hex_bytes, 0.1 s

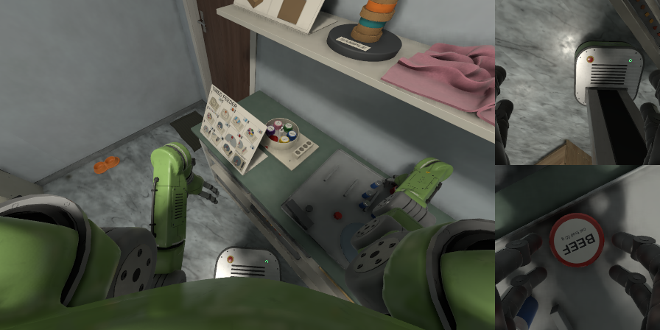R 723 755 314, 25 96 8, 30 0 -95, 64, tips 19 -40 147, 18 40 147, -18 40 147, -18 -40 147. L -196 605 236, 0 100 0, 100 0 -6, 126, tips 18 74 147, 18 -74 147, -18 -74 147, -18 74 147. Base. Camera 785, 0 85 53, 100 0 0

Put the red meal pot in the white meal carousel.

8008008008008008009A680084D8008007C08008007C0800800840800800800800800800800000800800800800800800800800800800800800800800800
